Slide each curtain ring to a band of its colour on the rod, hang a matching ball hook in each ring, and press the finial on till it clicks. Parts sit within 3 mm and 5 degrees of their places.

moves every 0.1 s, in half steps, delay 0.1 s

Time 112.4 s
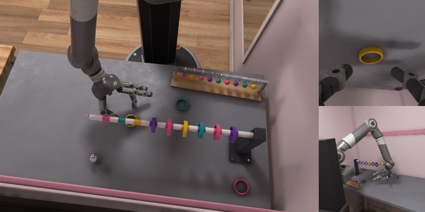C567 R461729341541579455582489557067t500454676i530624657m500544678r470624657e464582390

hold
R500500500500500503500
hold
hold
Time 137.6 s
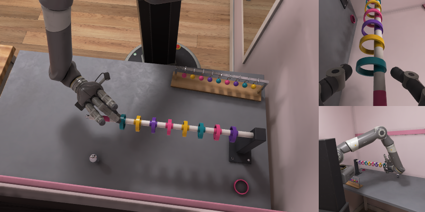C567 R461697322576514436496403474067t500453676i530623659m500544678r470619662e439599398

R501474550513510498500i500501499
R516450539521518498500r500505496
R529436524530524497500
R539430514534526496500r500505496
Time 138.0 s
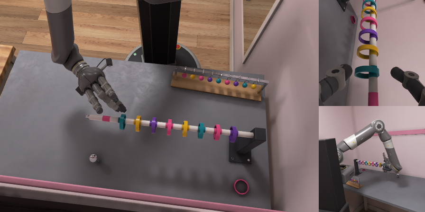C567 R462690331569521430492407464067t500453676i530623658m500544678r470622660e442587403

R547428502535526494500
R558430490534526493500i500502498
R574442475534526490500
R589456459532528486500r500502498
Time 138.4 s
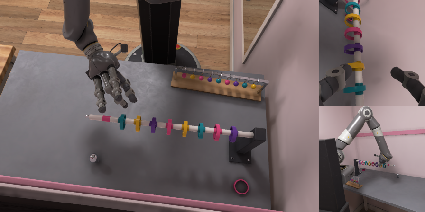C567 R473675330555537425477421444067t500453676i530623658m500544678r470623658e461562411

R597468447526526486500
R598478443522524490500
R596486439520522493500
R596490439517520496500
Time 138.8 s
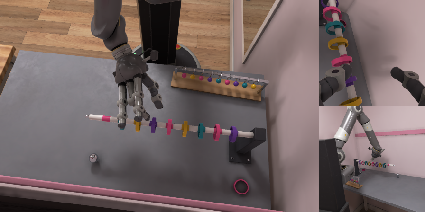C567 R494669319544548424458436436067t500453676i530623659m500544678r470623659e480551417

R598494437515518498500
R599496439515516498500
R599498442514516497500
R599500442514516497500e554510476
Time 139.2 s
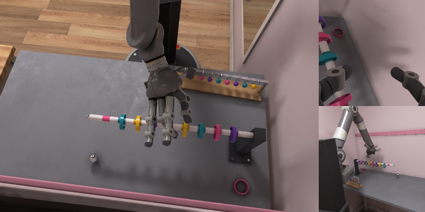C567 R518668304535557425445447435067t500453676i530623659m500544678r470623659e495549414

R601504440517518494500e554516471
R602506441518518492500
R599512442521520492500
R596518442524522492500
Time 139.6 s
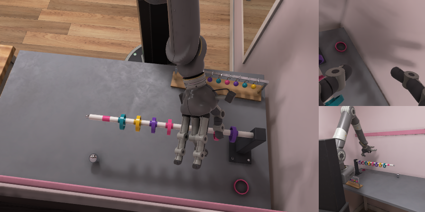C567 R538669293529565429435459436067t500453676i530623659m500544678r470623659e503552409

R597528445525524493500
R595538446525528493500
R587554449527530495500
R574570451528530496500
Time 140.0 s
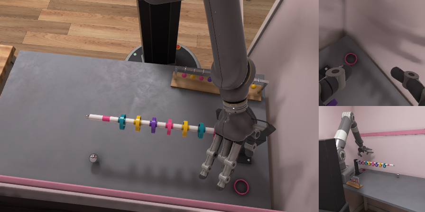C567 R559677281520577439421476444067t500453676i530623659m500544678r470623659e515562398

R555586458527530497500
R540598468527528497500e550600440
R530606476524526497500e536606443
R522610482523524499500
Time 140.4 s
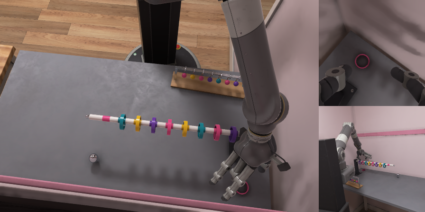C567 R571697273510588454409490459067t500453676i530623659m500544678r470623659e528582384

R518606486523520499500
R515600487520520499500
R512588490517518499500
R510572492514514499500
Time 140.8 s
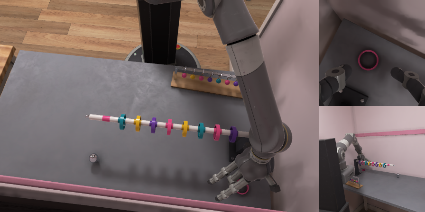C567 R575720270504595469404496474067t500453676i530623659m500544678r470623659e535608374

R505546494508508500500
R503520497
hold
hold
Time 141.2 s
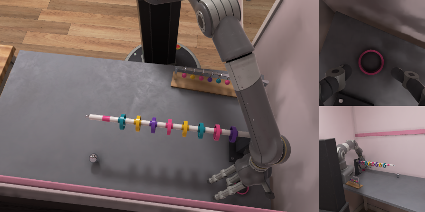C567 R576729269503597474402498478067t500453676i530623659m500544678r470623659e538626372

hold
R500518494
R501536490
R499546489
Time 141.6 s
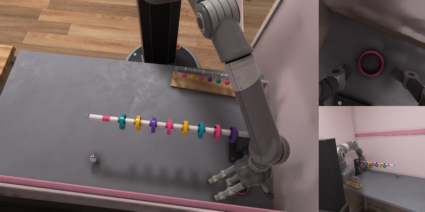C567 R576733268503597474402498478067t500453676i530623659m500544678r470623659e538631371

R499540489
R501522493
hold
R500504500500502500500
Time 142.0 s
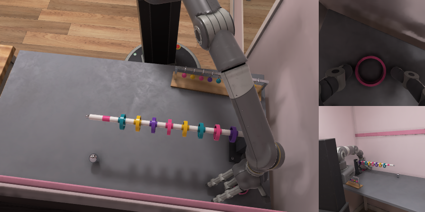C567 R576738267504597474402498478067t500453676i530623659m500544678r470623659e538641372

hold
Rt500504500i500502498m500496500r500502498
Rt500505500m500495500
Rm500495500
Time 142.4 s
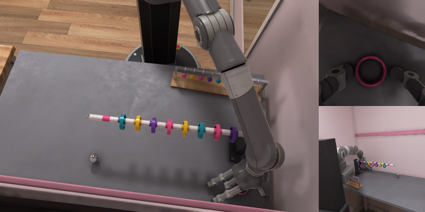C567 R576738267504597474402498479063t500455676i530622659m500541678r470622659e538641372

Rt500505500m500495500
R497502500t500505500m500495500
Rt500505500m500495500
Rt500505500m500495500
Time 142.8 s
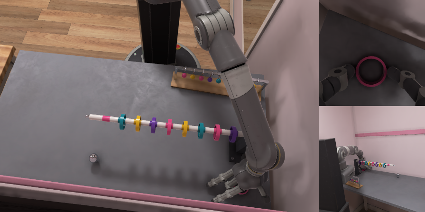C567 R576738267504597474402498479055t500458676i530622660m500537678r470622659e538641372

Rt500505500m500494500
Rt500502500i500502498m500496499r500502498
Rt500504499i500499501m500494498r500498501
R497498500i500496503r500496503
R492478503t500505499i500495504m500493498r500496503
R480456504501500501500t500505499i500495504r500498501
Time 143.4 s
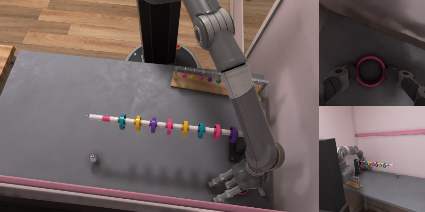C567 R576738267504597474402498479051t500459676i530620661m500534678r470617664e538641372

R447454511506498500500i500494504m500494499
R412470522508498500500
R395478526510498498500
R391478528508498497500i500495503r500504497e422424494
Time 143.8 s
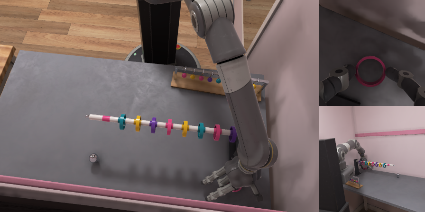C567 R562729270504598478402499478051t500460676i530612667m500534678r470609669e527617370

R391480525507498498500i500494504e419438497
R389482524507496498500
R388484522506496497500
R388484522504494498500
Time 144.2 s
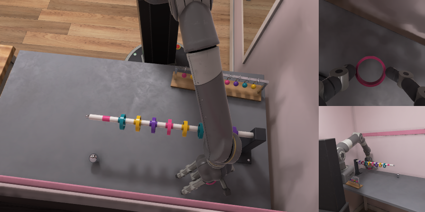C567 R537725276506598483403502475051t500460676i530606671m500534678r470609669e510604370

R388484522504494498500
R388486519503494497500
R386486518503494497500
R386486518503494497500
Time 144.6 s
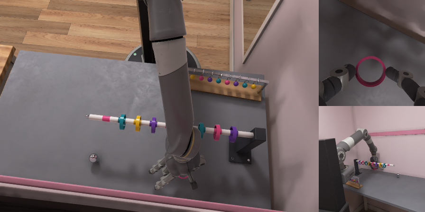C567 R512722281509598484404504471051t500460676i530606671m500534678r470609669e493597373

R388486517501492499500
R388488517501492499500e424496518
R389488518501492499500e424502518
R386488515501492499500
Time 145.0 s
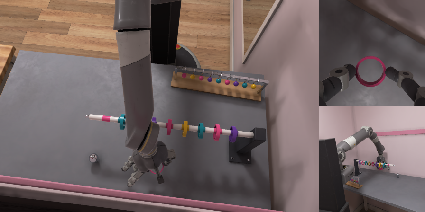C567 R490719284511598486406506466051t500460676i530606671m500534678r470609669e480596376

R386488515503492500500
R387490514503492500500
R389492515501492501500
R388492519501492501500
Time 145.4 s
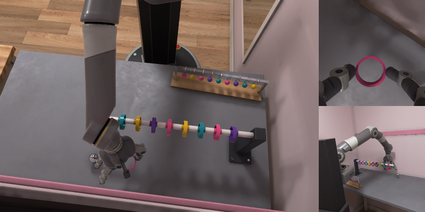C567 R465717288513598488409507460051t500460676i530606671m500534678r470609669e467597380

R389494526499492501500
R391502533499490501500
R396508543499490501500
R398510550496490502500e440506540
